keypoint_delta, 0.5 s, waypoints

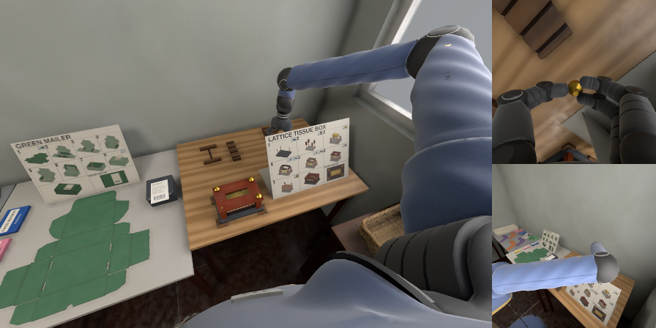R 177 687 763, 1 100 1, 87 0 -50, 14, tips 0 -20 158, 15 18 160, -15 16 159. Base. Head -19 48. Camera 1588, 0 75 67, 100 0 0

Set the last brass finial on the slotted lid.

R400480425508499477489499517t500504498i500496498m500498499 B500500500
